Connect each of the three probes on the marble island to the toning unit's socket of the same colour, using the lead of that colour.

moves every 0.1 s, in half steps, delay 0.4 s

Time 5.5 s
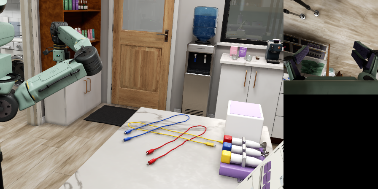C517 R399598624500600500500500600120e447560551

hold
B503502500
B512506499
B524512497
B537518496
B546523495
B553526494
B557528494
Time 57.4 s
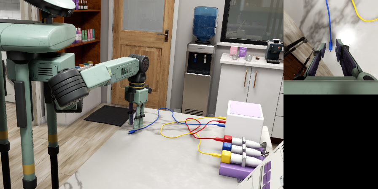C517 R496619538500600500573500432030e447564462

R502536499
R502526499
R500512500
hold
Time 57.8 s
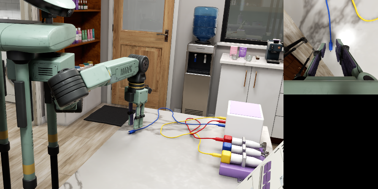C517 R496620538500600500573500431030e447564462

hold
R500500500500500500478
hold
hold
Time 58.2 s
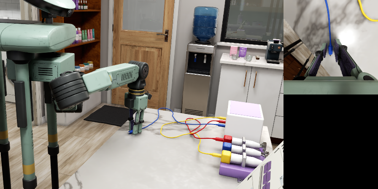C517 R497625538500600500573500431022e448566462

hold
hold
hold
hold
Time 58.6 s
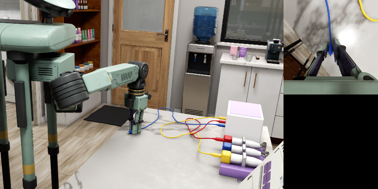C517 R496625538500600500573500431014e448566462

hold
R502480499500494500500
R503458497500488500500
R512444490500474500500
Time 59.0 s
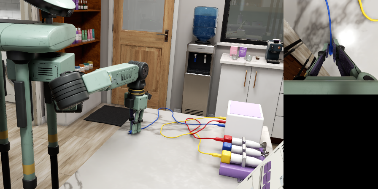C517 R496625538500600500573500431011e448566462

R524444481500460500500
R543452467501450502500
R556462457500444500500
R567476450500442500500e520518498
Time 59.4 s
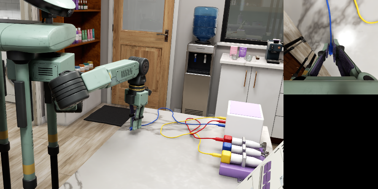C517 R497620538500600500577499436011e448565462

R570486447499440498500e511502503
R572492444499442498500e516506504
R573496444499440498500e514498506
R572500444498442499500e520504505
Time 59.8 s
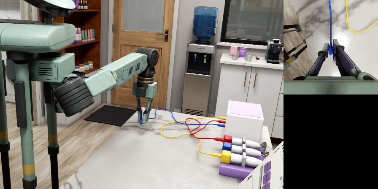C517 R506610531500600501595500468011e452570461

R572500444498442499500e519496507
R573502444499442498500e521496509
R573502444499442498500e526502509
R574500446499440496500e534508511
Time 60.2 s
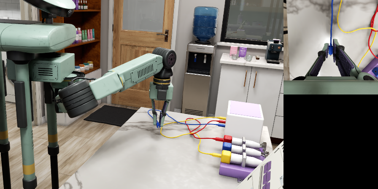C517 R521609519499600501600501510011e455571462

R570502447499442496500e529494515
R568502447499442498500e532490518
R565502452499442498500
R561506460499444498500
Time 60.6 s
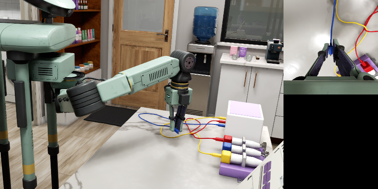C517 R536609507499600501587501550011e460571464

R557512465499444498500
R549518474498452499500
R541520484497462497500
R537518490499476496500
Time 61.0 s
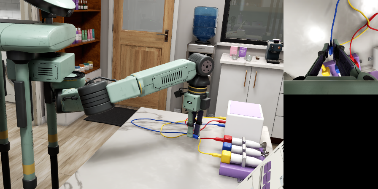C517 R550609497499600501559500581011e467571467

R529516492499490498500
R517510495
hold
hold
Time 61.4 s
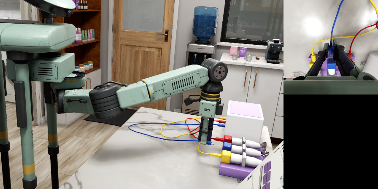C517 R560612492500600500531500595011e475575470

hold
R500500500
hold
R508502498500498500500
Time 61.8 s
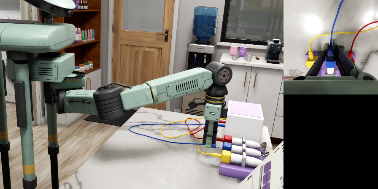C517 R563614491500600500529500596011e478576471

R515502496500496500500
R517502495
R517500495
R517498493
R519498493
R521500492
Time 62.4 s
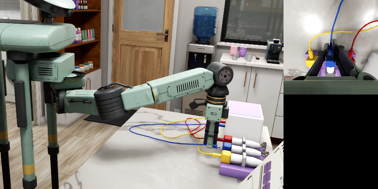C517 R564614491500600500528500596011e479576472

R523500493
R521500494
R515500496
R506502498
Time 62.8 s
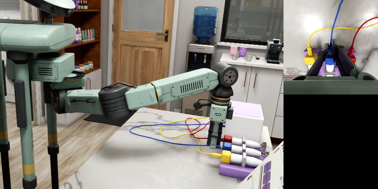C517 R567614490498600500527500596011e482576474

R498502501
R496500501
hold
hold
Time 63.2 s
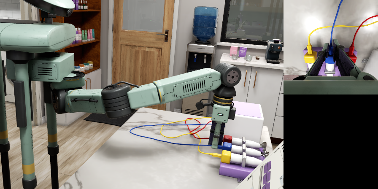C517 R568614490497600500527500596011e484576476

R498500501500500500515
hold
hold
hold
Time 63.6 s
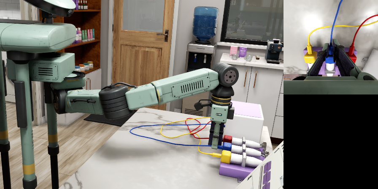C517 R568614490500600500527500596011e482576474

hold
hold
R499494498
R500470500
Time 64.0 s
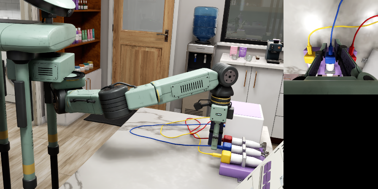C517 R568614490500600500527500596026e482576474

R494442502500500500534
R472420510
R443412518
R416424526
R402442530
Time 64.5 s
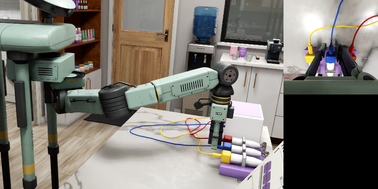C517 R567612489500600500527500596026e482575475

R406458527
R415466524
R437476520
R454482515
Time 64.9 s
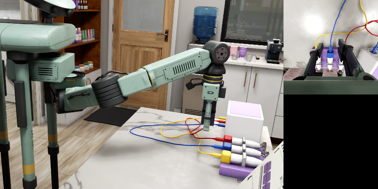C517 R557596493501600500527500596049e475567473

R475492507
R490498503
hold
hold
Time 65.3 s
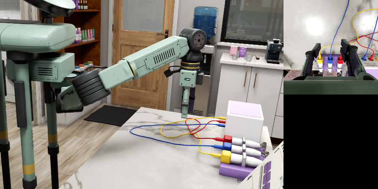C517 R540588498501600499527500596060e462563468

hold
R500500500
hold
hold
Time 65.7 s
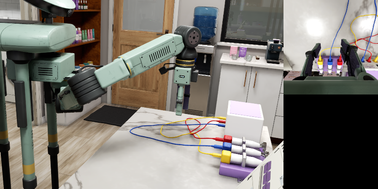C517 R536587499500600500527500596060e460563467

hold
hold
hold
hold
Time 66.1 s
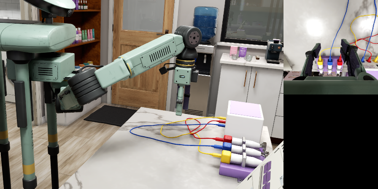C517 R536587499500600500527500596060e461563467

hold
hold
hold
hold
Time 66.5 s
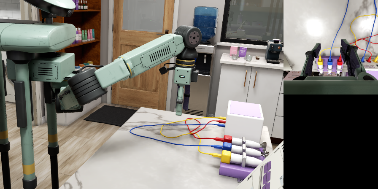C517 R536587499500600500527500596060e461563467

done
